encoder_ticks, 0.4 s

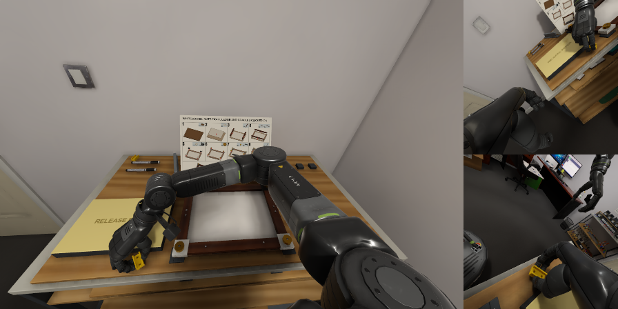R joints 85 32 -90 107 93 -52 -23, 402 11 38, 1 0 -100, -5 100 0, 14, tips 15 33 124, 24 62 125, 7 62 125, -9 41 57, -21 41 52. L joints 90 88 -79 116 99 -58 -11, 422 350 135, 0 0 -100, -79 61 0, 51, tips 15 -13 124, 24 -80 126, 6 -80 126, -10 -40 66, -21 -39 60. Torso joints 229. Base. Head -38 30. Camera 116 -54 534, 63 -53 -57, -61 -79 6
3020,2415,1022,3266,3106,1456,1791,14,15,33,124,24,62,125,7,62,125,-9,41,57,-21,41,52,3072,3046,1150,3368,3169,1385,1926,51,15,-13,124,24,-80,126,6,-80,126,-10,-40,66,-21,-39,60,229,0,0,2048,1615,2389

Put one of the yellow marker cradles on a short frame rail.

3060,2470,1058,3323,3138,1417,1824,0,18,58,114,22,49,121,6,49,120,-11,43,56,-21,42,51,3072,3046,1150,3368,3168,1385,1927,51,15,-13,124,24,-79,126,6,-79,126,-10,-41,65,-21,-39,60,229,0,0,2048,1616,2389
